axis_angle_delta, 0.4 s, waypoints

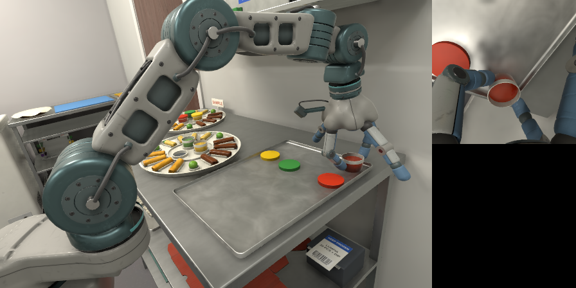R 718 -198 34, 19 -5 -98, 95 -26 20, 42, tips 0 -31 158, 120 0 141, 0 30 157, -119 0 142. Base. Camera 187 -472 320, 48 80 -37, 82 -56 -14

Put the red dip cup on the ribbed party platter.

position: -1.2 0.2 1.4; rotation: 0.00 0.02 -1.00 1.0; gripper: 2.7; thumb: 0.0 0.3 -0.1; index: -0.6 0.0 0.5; middle: 0.0 -0.4 -0.1; ring: 0.5 0.0 0.4
base: 0.0 0.0 0.0
